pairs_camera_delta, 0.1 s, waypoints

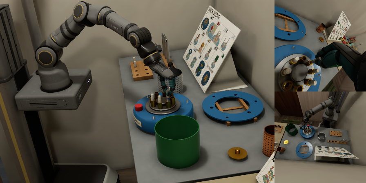R 110 0 1263, 10 88 47, 67 29 -68, 3, tips 12 31 104, 20 47 106, 5 47 105. Base. Camera 734, -10 -88 -46

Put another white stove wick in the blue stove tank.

position x=+0 y=+1 z=+0 rotation rx=-0.1 ry=-0.2 rz=-0.4 grip=-3 thumb thumb_x=+0 thumb_y=+9 thumb_z=-3 index index_x=-1 index_y=-4 index_z=-2 middle middle_x=+1 middle_y=-6 middle_z=-3 | base forward=-1 left=+1 turn_left=+0.0
